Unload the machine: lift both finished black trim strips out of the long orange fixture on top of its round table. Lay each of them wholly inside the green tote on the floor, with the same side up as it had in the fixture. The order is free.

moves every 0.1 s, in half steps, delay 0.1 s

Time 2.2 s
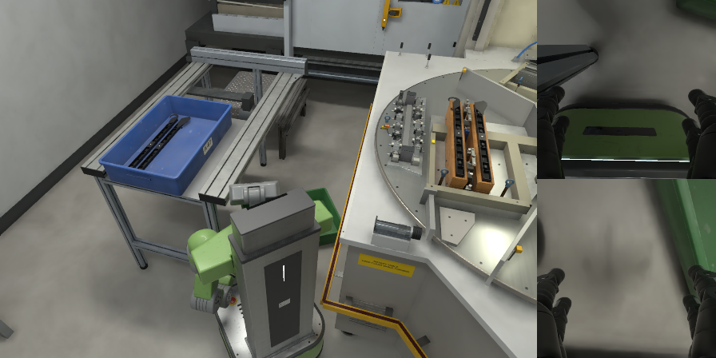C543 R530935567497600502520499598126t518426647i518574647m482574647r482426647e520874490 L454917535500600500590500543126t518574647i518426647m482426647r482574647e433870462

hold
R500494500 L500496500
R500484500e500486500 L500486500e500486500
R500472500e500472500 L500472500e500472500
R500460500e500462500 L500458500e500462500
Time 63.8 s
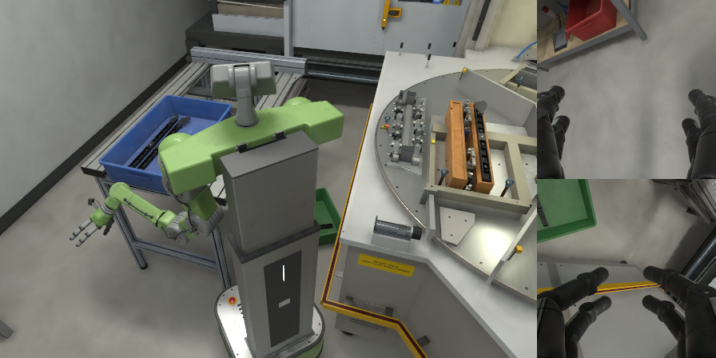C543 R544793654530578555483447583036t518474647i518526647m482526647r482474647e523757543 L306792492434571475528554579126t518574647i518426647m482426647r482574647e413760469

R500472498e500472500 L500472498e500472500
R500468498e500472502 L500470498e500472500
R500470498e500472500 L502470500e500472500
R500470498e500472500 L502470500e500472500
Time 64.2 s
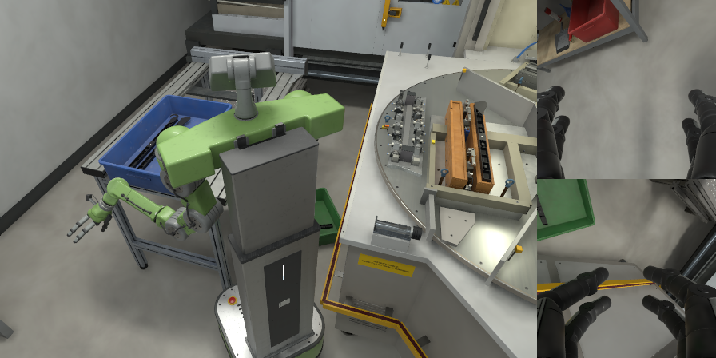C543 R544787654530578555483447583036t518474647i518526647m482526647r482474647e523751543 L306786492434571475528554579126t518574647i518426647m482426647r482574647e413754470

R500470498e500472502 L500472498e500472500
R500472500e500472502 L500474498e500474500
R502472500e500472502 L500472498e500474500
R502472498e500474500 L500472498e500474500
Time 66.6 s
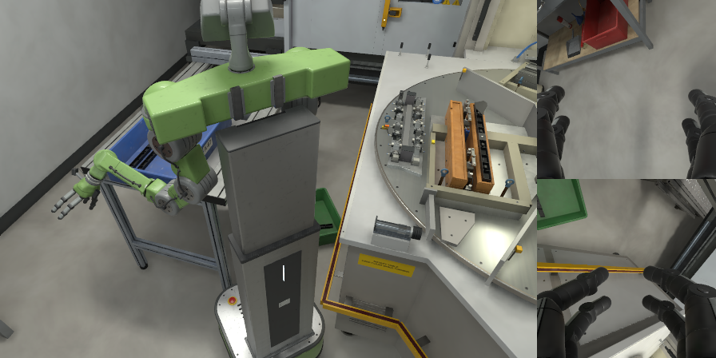C543 R544753654530578555483447583036t518474647i518526647m482526647r482474647e523716543 L306751492434571475528554579126t518574647i518426647m482426647r482574647e413720470

R500474498e500474502 L500474498e500474500
R500472498e500474502 L500472498e498474500
R502472500e500474502 L500472498e500476500
R502474498e500474502 L500474498e500476500
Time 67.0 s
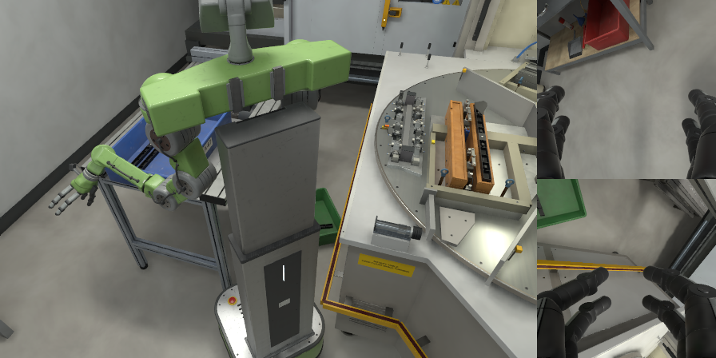C543 R544747654530578555483447583036t518474647i518526647m482526647r482474647e523711543 L306746492434571475528554579126t518574647i518426647m482426647r482574647e413714469

R500474498e500474500 L500476498e500476500
R500474498e498474500 L502474498e500474500
R500474498e500474500 L502474498e500474500
R500472498e500474500 L500474498e500474500
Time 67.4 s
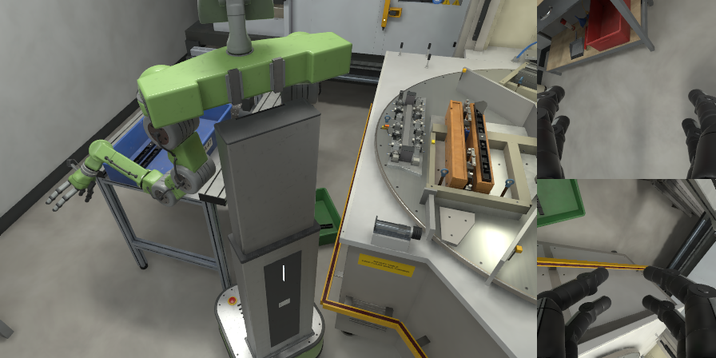C543 R544742654530578555483447583036t518474647i518526647m482526647r482474647e523705543 L306740492434571475528554579126t518574647i518426647m482426647r482574647e413709469

R500472498e500474500 L500474498e498474500
R500476498e500474500 L500476498e500476500
R502484498e500476500 L500482498e500478500
R502490498e500482500 Le500482500
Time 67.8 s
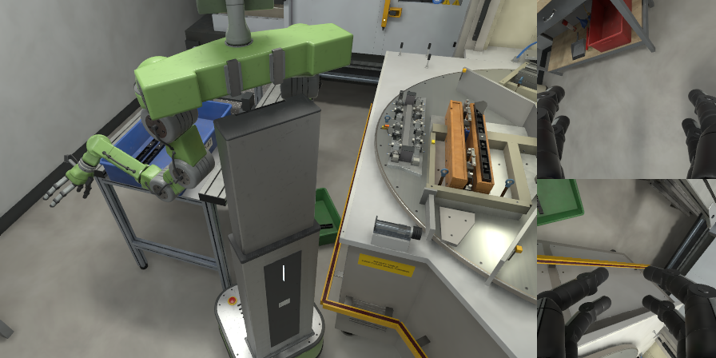C543 R544736654530578556483447583036t518474647i518526647m482526647r482474647e523699543 L306735492434571475528554579126t518574647i518426647m482426647r482574647e414703469

Re500494502
Re498498500 Le500500500
R500498498
hold
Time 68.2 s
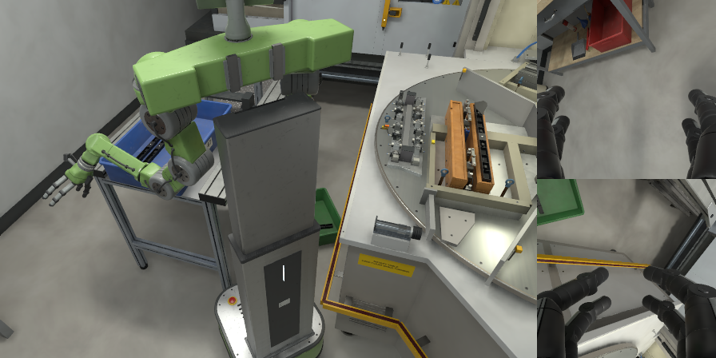C543 R544735654530578555483447583036t518474647i518526647m482526647r482474647e523697542 L306734492434571475528554579126t518574647i518426647m482426647r482574647e414701469

L502498498
R495500490500498498500t500501500i500499500m500499500r500502500
R484504473499494490500t500504499i500494498m500493498r500507498
R474508454497490484500t500502500i500498500m500498500r500502500
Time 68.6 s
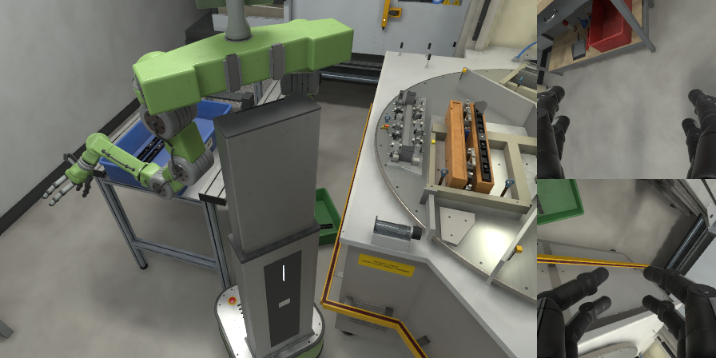C543 R544736653530578556482447583036t518474647i518526647m482525647r482474647e523698542 L306734492434571475528554579126t518574647i518426647m482426647r482574647e414701469

R465512439498488478500t500502500i500498500m500498500r500503500
R456514428498486474500t500505499i500494499m500494499r500507499
R451518418498484470500t500501500i500500501m500501500r500499500
R449518412496480470500
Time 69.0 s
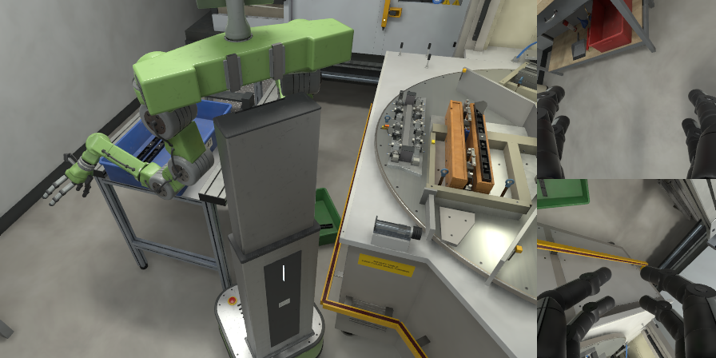C543 R536738641536574557467453582028t518478646i518522646m482521646r482480646e519703529 L306734492434571475528554579126t518574647i518426647m482426647r482574647e414701469

R449518408496480470500t500498501i500503501
R451516406497480468500
R454516402495478467500
R456516402494478469500
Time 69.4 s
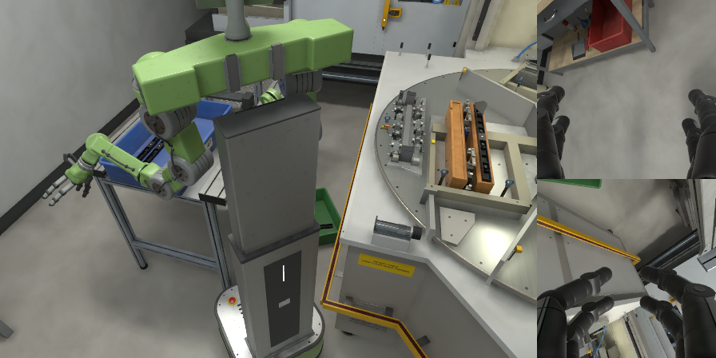C543 R525742622544566561446465576030t518477647i518523647m482523646r482477646e519708509 L306734492434571475528554579126t518574647i518426647m482426647r482574647e414701469

R460516400496478472500
R466516403496476472500
R472516405494476471500
R477516408496476472500
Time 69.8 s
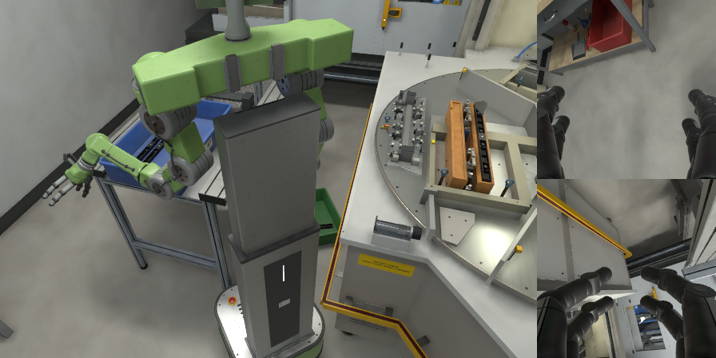C543 R516744601546558567427481566030t518477647i518523647m482523646r482477646e526708493 L306734492434571475528554579126t518574647i518426647m482426647r482574647e414701469

R483516412496474474500
R489518419496472474500
R494518423498472476500
R502520432498470478500
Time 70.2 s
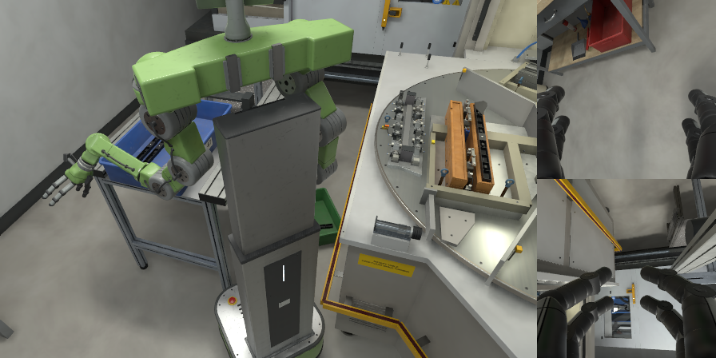C543 R511747582544551574414500551030t518477647i518523647m482523646r482477646e540705484 L306734492434571475528554579126t518574647i518426647m482426647r482574647e413701470

R509522439496470478500
R517522443496470478500
R524520452498470478500
R533520461498470478500
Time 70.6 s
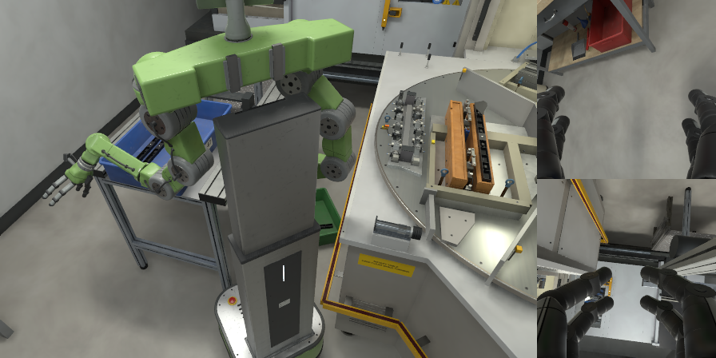C543 R512751569534546582406516530030t518477647i518523647m482523646r482477646e555700483 L306734492434571475528554579126t518574647i518426647m482426647r482574647e413701470

R541516467500470478500
R548514472502470476500
R556512476502470476500
R562508479502470476500
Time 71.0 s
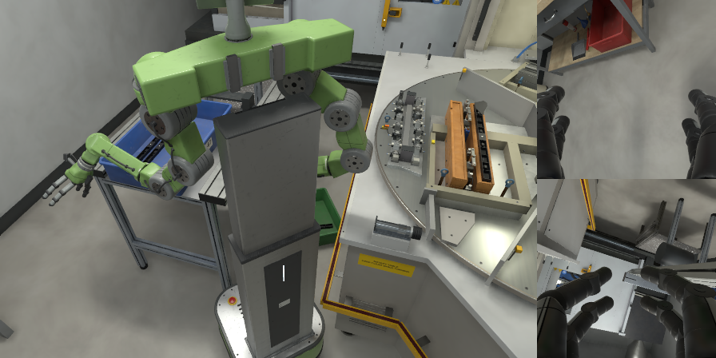C543 R521755561521541589406535507030t518477647i518523647m482523646r482477646e573690485 L306734492434571475528554579126t518574647i518426647m482426647r482574647e413701470

R564508479500470476500
R560508479500472478500
R554508482498474478500
R547508484498474478500
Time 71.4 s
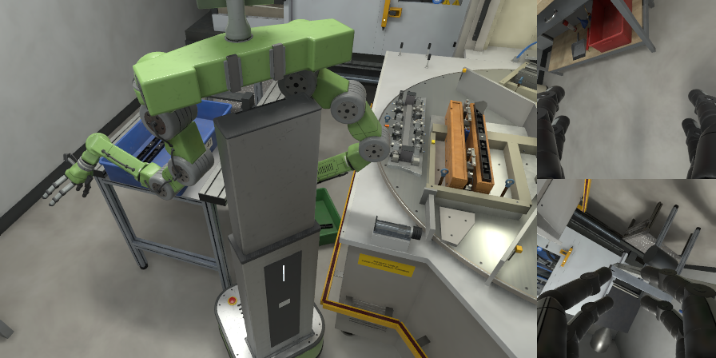C543 R533757557510538592413548489030t518477647i518523647m482523646r482477646e582682484 L306734492434571475528554579126t518574647i518426647m482426647r482574647e413701469

R543508491498474480500
R540508501498476480500
R535508513498476480500
R528506520500476480500
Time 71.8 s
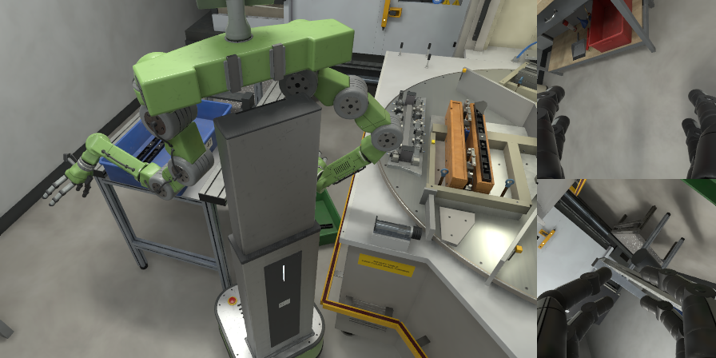C543 R542759555498540592426561472030t518477647i518523647m482523646r482477646e591674491 L306734492434571475528554580126t518574647i518426647m482426647r482574647e413701469

R522504528502480480500
R516502529503484482500
R510500531503486486500
R506500527503488488500
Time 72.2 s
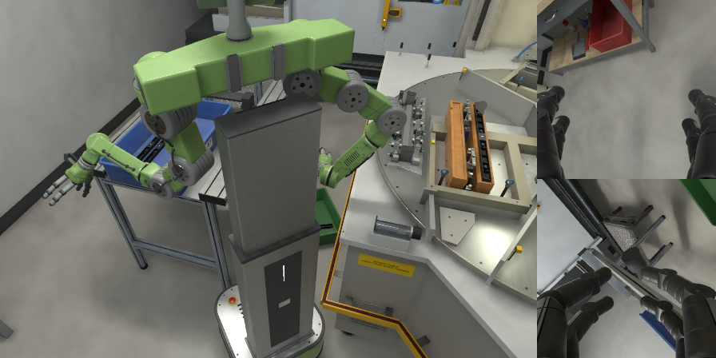C543 R547760561490540591441571462030t518477647i518523647m482523646r482477646e595670507 L306734492434571475528554579126t518574647i518426647m482426647r482574647e413701470

R504500522503490488500
R503498516503492492500
hold
hold
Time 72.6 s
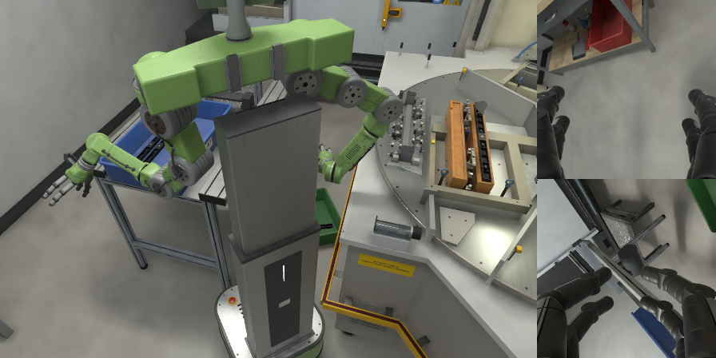C543 R548760567485540591449576459030t518477647i518523647m482523646r482477646e594668518 L306734492434571475528554579126t518574647i518426647m482426647r482574647e413701470

hold
hold
hold
hold
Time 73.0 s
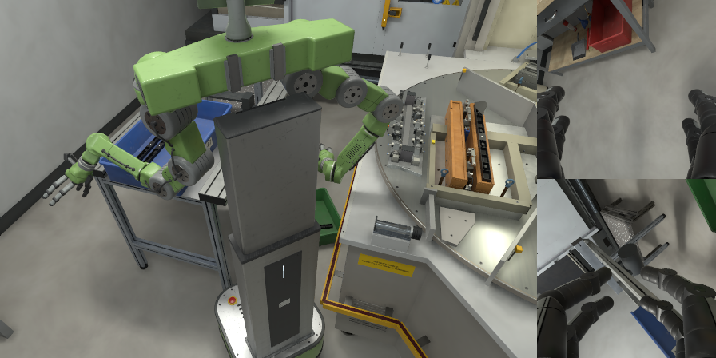C543 R548760567485539591450576459030t518477647i518523647m482523646r482477646e594668518 L306734492434571475528554579126t518574647i518426647m482426647r482574647e413701469

hold
R498496498 L500496498
R498484496e500488498 L500486498e500486500
R500472498e500474498 L498474498e500472500
R502472498e500472500 L498472498e500470500
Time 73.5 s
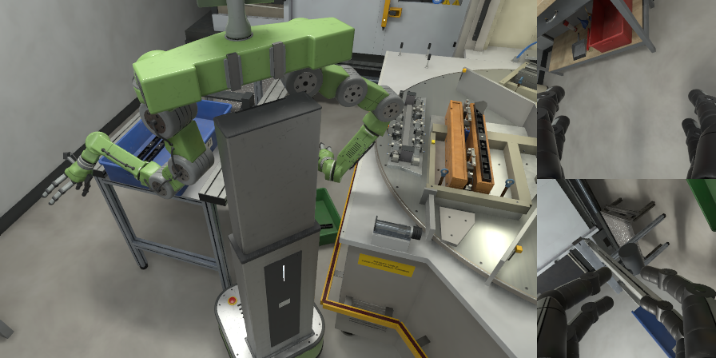C543 R548757567485539591450576459030t518477647i518523647m482523646r482477646e595667518 L306732492434571475528554579126t518574647i518426647m482426647r482574647e414700469

R500482498e498484500 L500482498e500482500
hold
hold
hold
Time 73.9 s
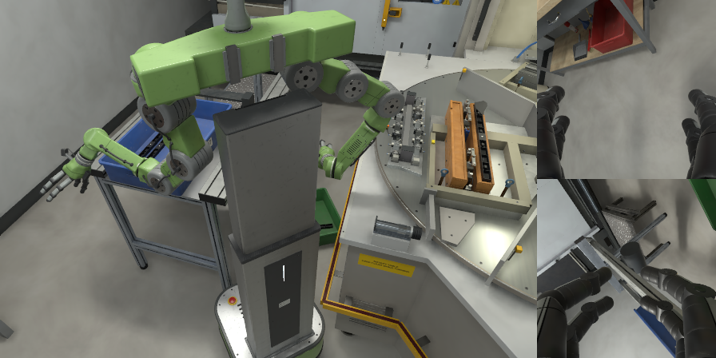C543 R548755566485539591450576459030t518477647i518523647m482523646r482477646e595663518 L306729492434571475528554579126t518574647i518426647m482426647r482574647e413696470

hold
R501498512502494494500
R502498528503488488500
R505498543505484482500
R506498555508482479500
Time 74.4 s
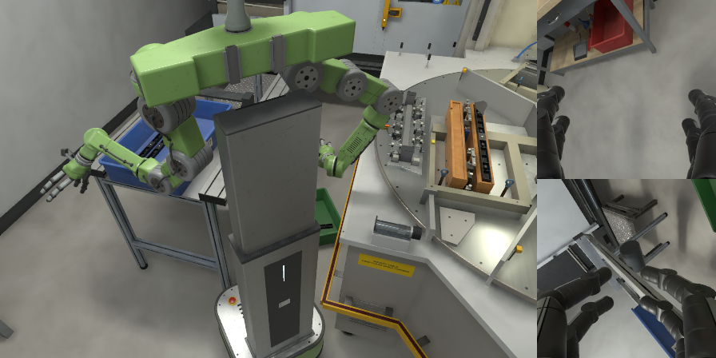C543 R548754569483539590455578457030t518477647i518523647m482523646r482477646e594662523 L306729492434571475528554580126t518574647i518426647m482426647r482574647e413696470

R509498563508480477500
R512496569508478475500
R520492576512478473500
R530490581514480475500
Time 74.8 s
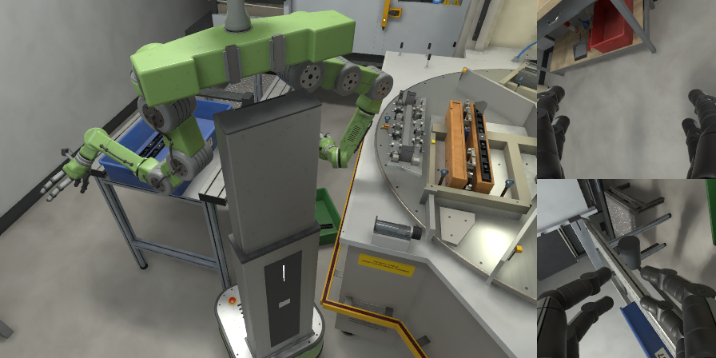C543 R550754583476538589476587457030t518477647i518523647m482523646r482477646e589658540 L306729492434571475528554579126t518574647i518426647m482426647r482574647e413696470

R537486585516480477500
R543482586516478479500
R551478586516478481500
R555476583515480483500
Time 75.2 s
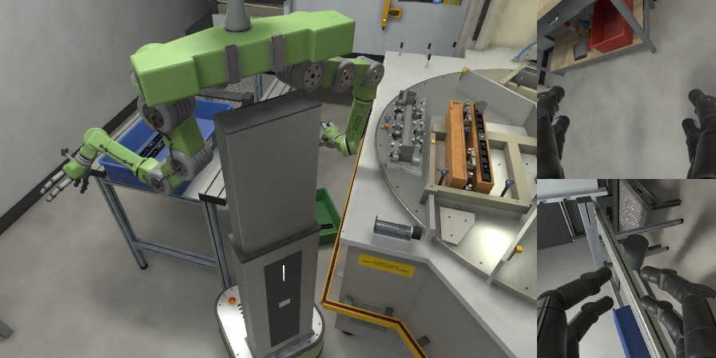C543 R557751602467533589498593465030t518477647i518523647m482523646r482477646e584654550 L306729492434571475528554579126t518574647i518426647m482426647r482574647e414696469

R560470579513480483500
R562466575512480481500
R565462569510482479500
R567460564508484477500
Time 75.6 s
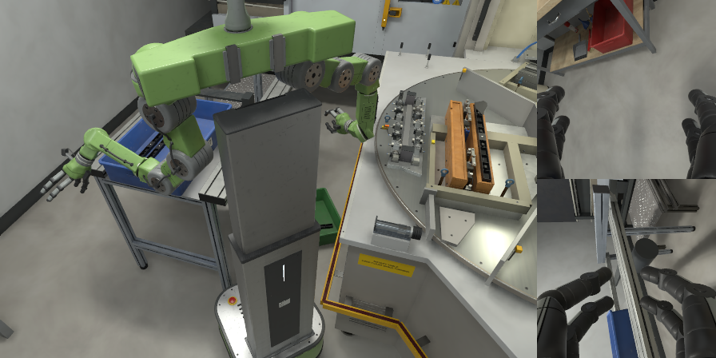C543 R570746620457529586515596475030t518477647i518523647m482523646r482477646e582653553 L306729492434571475528554579126t518574647i518426647m482426647r482574647e414696469

R573454560506484474500
R576452554504486474500
R578448549502488472500
R577446542502490470500
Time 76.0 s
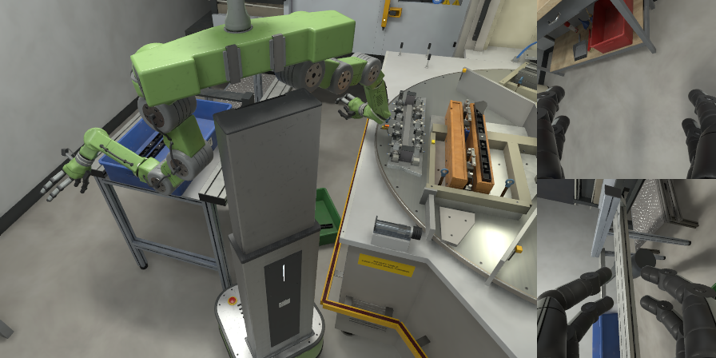C543 R585737633453533581535592483030t518477647i518523647m482523646r482477646e582653553 L306729492434571475528554579126t518574647i518426647m482426647r482574647e414696469

R579442535503492468500
R580440527501494466500
R581438519503496466500
R584440507503498466500
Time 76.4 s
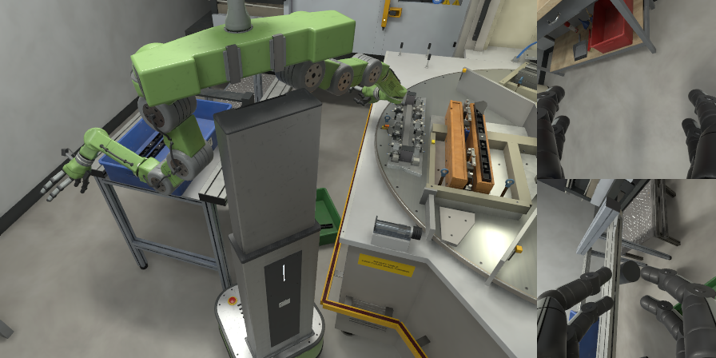C543 R605724642457545578559580487030t518477647i518523647m482523646r482477646e583652551 L306729492434571475528554579126t518574647i518426647m482426647r482574647e413696469

R585446491503500468500
R586448477502500470500
R585456463502502474500
R584462453502504476500e523498470
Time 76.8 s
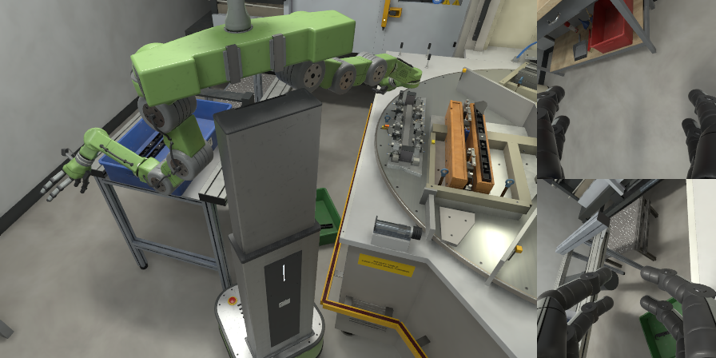C543 R622714640466551579574566489030t518477647i518523647m482523646r482477646e586650549 L306729492434571475528554579126t518574647i518426647m482426647r482574647e413696469

R581468446502504478500e511522463
R579470440502506480500e509536461
R576474434501506482500e515528461 Le500500500
R574474432501506484500
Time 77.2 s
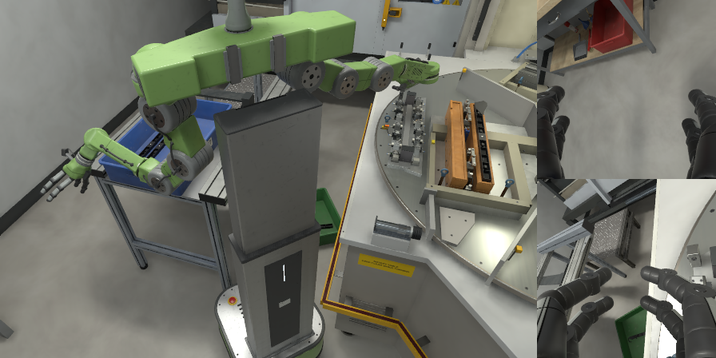C543 R640707629478555580584553487030t518477647i518523647m482523646r482477646e590654541 L306729492434571475528554579126t518574647i518426647m482426647r482574647e413696469

R572478430499508484500
R572478428499508484500
R568482425499510484500
R568478425497510484500
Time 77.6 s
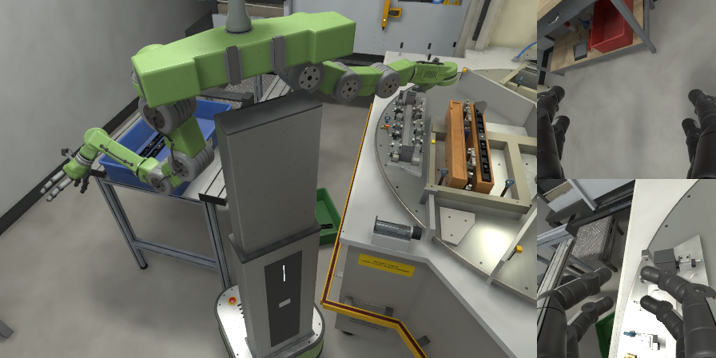C543 R656703614489557581589543483030t518477647i518523647m482523646r482477646e594653533 L306729492434571475528554579126t518574647i518426647m482426647r482574647e413696470

R564482423497510484500
R565480421497512484500
R563486419497514486500
R563482419497514484500
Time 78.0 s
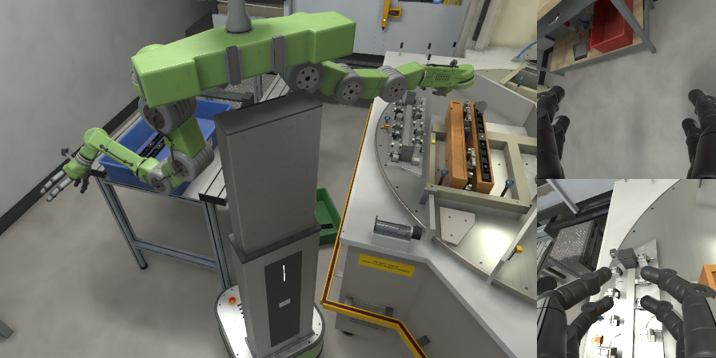C543 R671699598502559580591531475030t518477647i518523647m482523646r482477646e597654525 L306729492434571475528554579126t518574647i518426647m482426647r482574647e413696470

R559486417497512484500
R555488416495512486500
R553492412495514486500
R551494410497516486500
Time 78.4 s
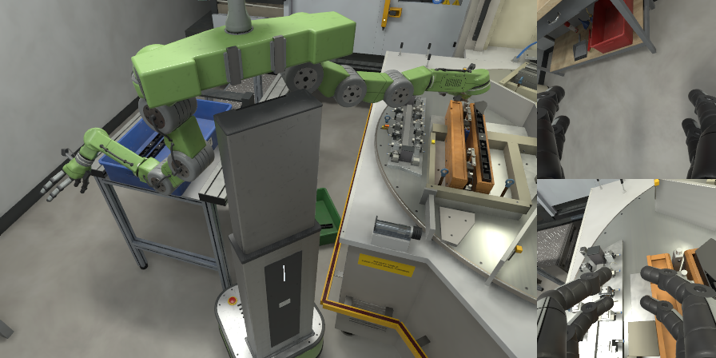C543 R685697580516560578592520466030t518477647i518523647m482523646r482477646e599653516 L306729492434571475528554579126t518574647i518426647m482426647r482574647e413696470

R546498409497516486500
R544498409495514486500
R539504413495514488500
R535502421497514490500
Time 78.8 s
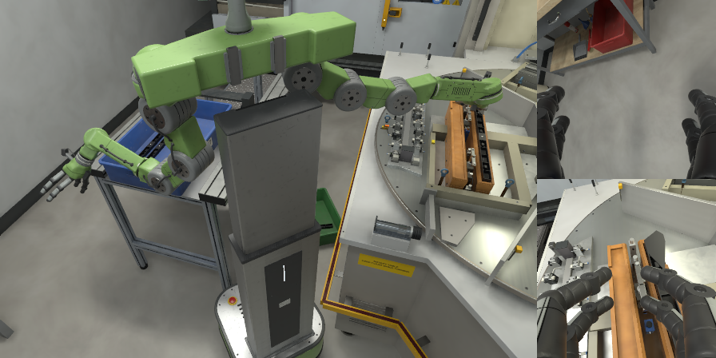C543 R696697561530560574589510455030t518477647i518523647m482523646r482477646e600655508 L306729492434571475528554579126t518574647i518426647m482426647r482574647e413696470

R528508432497512492500
R523506442497510492500
R516506455497508492500
R511504467498506494500
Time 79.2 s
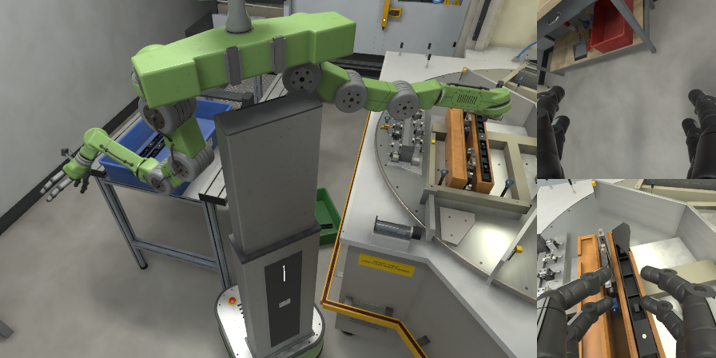C543 R703698545541559569585503448030t518477647i518523647m482523646r482477646e600655501 L306729492434571475528554580126t518574647i518426647m482426647r482574647e413696470

R505500482
hold
hold
hold
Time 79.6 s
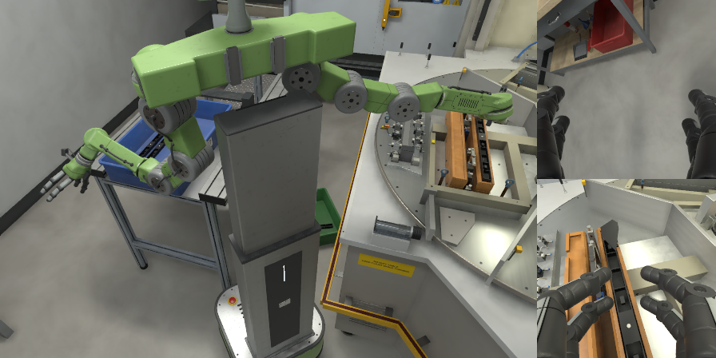C543 R705698541544559568584500445030t518477647i518523647m482523646r482477646e600655500 L306729492434571475528554579126t518574647i518426647m482426647r482574647e413696470

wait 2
R496498500
hold
R496498500
hold
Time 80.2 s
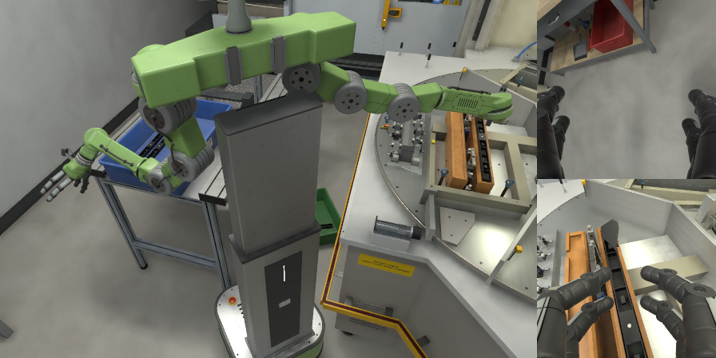C543 R705699541544559568584500445030t518477647i518523647m482523646r482477646e600655500 L306729492434571475528554579126t518574647i518426647m482426647r482574647e413696470

hold
hold
Re498500502 Le502498500
L498502500
hold
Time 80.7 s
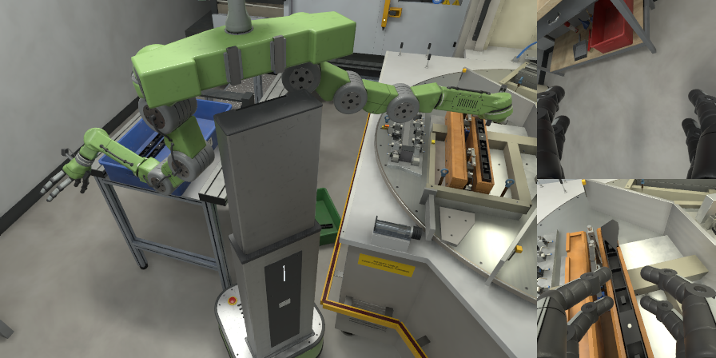C543 R705698541544559568584500445030t518477647i518523647m482523646r482477646e600656500 L306729492434571475528554579126t518574647i518426647m482426647r482574647e413696469

R498500500 L498502500
R496502500 L498504500
R496502500
R498502498 L498504498
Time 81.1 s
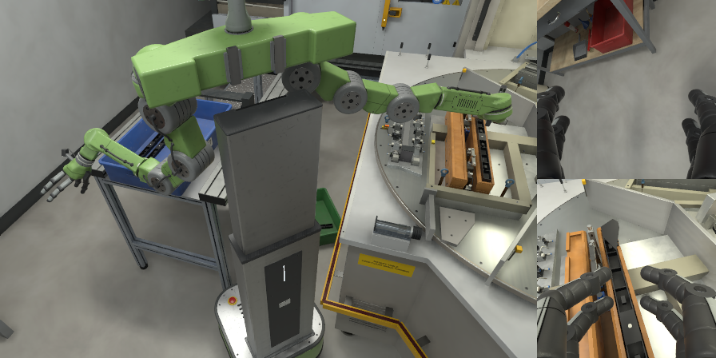C543 R704699541544559568584500445030t518477647i518523647m482523646r482477646e600656500 L306729492434571475528554579126t518574647i518426647m482426647r482574647e413696470

R498502498e498506500 L498506498e500508500
R498504498e498512500 L498508498e500512500
R498504500e498510500 L498508500e500510500
R498502500e498504500 L498506500e500506500
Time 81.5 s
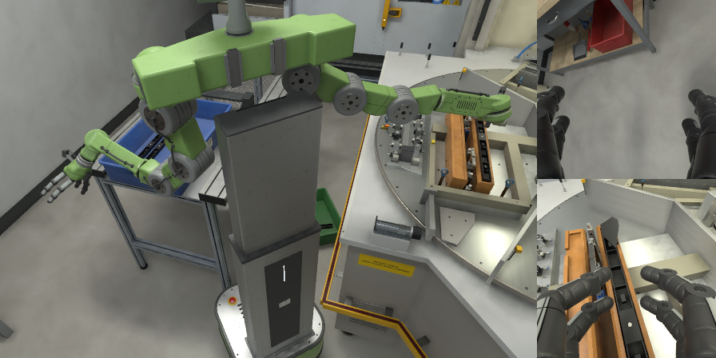C543 R705700541544559568584500445030t518477647i518523647m482523646r482477646e600657500 L306730492434571475528554580126t518574647i518426647m482426647r482574647e413697469

R496506500e498504500 L498508500e500506500
R496506500e498506500 L498508500e500508500
R498504500e498508500 L498510498e500508500
R498506498e500508500 L498510498e500508500
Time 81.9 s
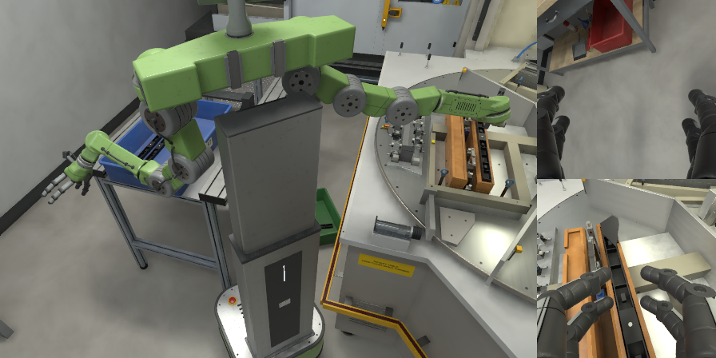C543 R704702541544559568584500445030t518477647i518523647m482523646r482477646e600659500 L306732492434571475528554579126t518574647i518426647m482426647r482574647e413699470

R498506498e500508500 L498510500e500510500
R498508498e498508500 L498510500e500510500
R498508500e498510500 L498510500e500510500
R498508500e498510500 L498512498e500510500
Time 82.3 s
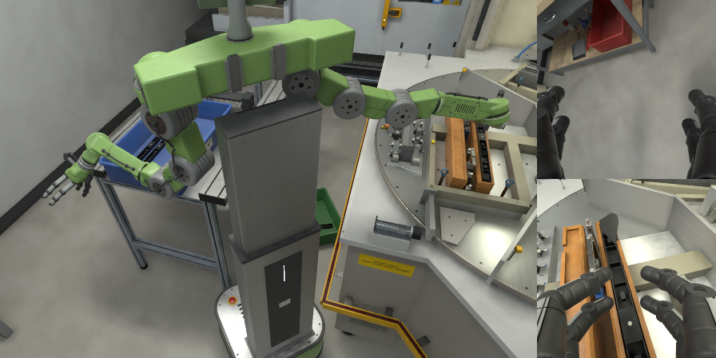C543 R704704541544559568584500445030t518477647i518523647m482523646r482477646e600661500 L306734492434571475528554579126t518574647i518426647m482426647r482574647e413701470

R498508500e498508500 L498512498e500510500
R498508500e498508500 L498510500e500510500
R498508498e498510500 L498510500e500510500
R498508498e498510500 L500512500e500510500
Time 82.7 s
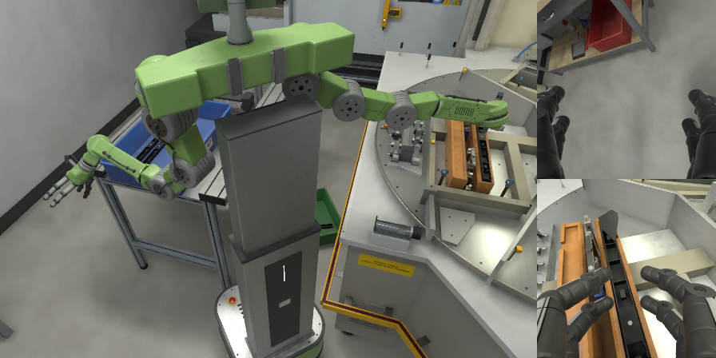C543 R704706541544559568584500445030t518477647i518523647m482523646r482477646e600663500 L306736492434571475528554580126t518574647i518426647m482426647r482574647e413703470

R498508498e498510500 L500512498e502510500
R498508500e498510500 L498512498e500512500
R498510500e498510500 L498512500e500512500
R496510500e498510500 L498512500e500510500
